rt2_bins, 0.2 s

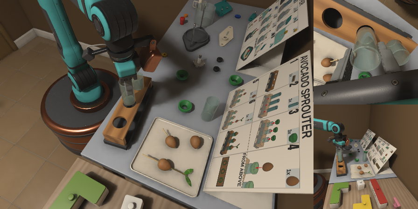R 531 -262 1019, 0 0 -100, -66 75 0, 44. Camera 762 -615 1474, -20 56 -80, 94 35 1

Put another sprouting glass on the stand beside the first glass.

0 128 129 121 127 127 128 175
